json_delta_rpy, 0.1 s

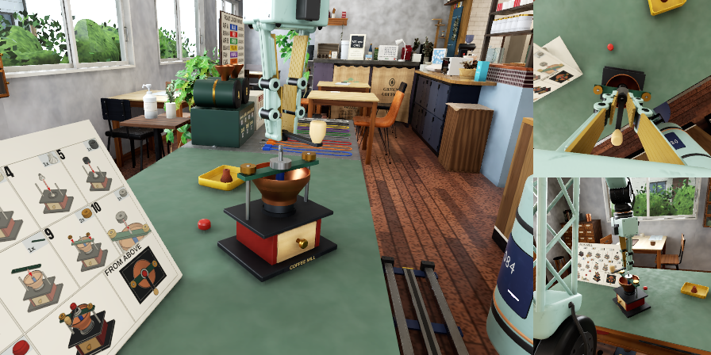R 592 41 251, 0 0 -100, -66 -75 0, 23. Camera 503 674 380, 17 -93 -34, -98 -19 2

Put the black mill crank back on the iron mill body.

{"arm": {"position": {"x": 0.0, "y": 0.2, "z": -3.0}, "grip": 0.00}}
